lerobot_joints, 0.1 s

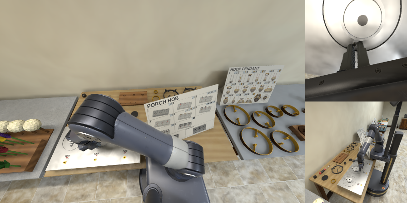R joints -73 54 78 0 47 43, 204 487 80, 0 0 -100, 50 -86 0, 8. Torso joints 582. Base. Camera 13 149 778, 59 -5 -81, -9 -100 0
{"j1.pos": -73.5, "j2.pos": 54.4, "j3.pos": 78.1, "j4.pos": 0.1, "j5.pos": 47.5, "j6.pos": 43.3, "grip.pos": 8, "t1.pos": 581.5, "forward.pos": 0.0, "left.pos": 0.0, "turn_left.pos": 0.0}

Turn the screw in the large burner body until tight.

{"j1.pos": -73.7, "j2.pos": 54.8, "j3.pos": 77.4, "j4.pos": 0.1, "j5.pos": 47.8, "j6.pos": 73.0, "grip.pos": 5, "t1.pos": 581.5, "forward.pos": 0.0, "left.pos": 0.0, "turn_left.pos": 0.0}
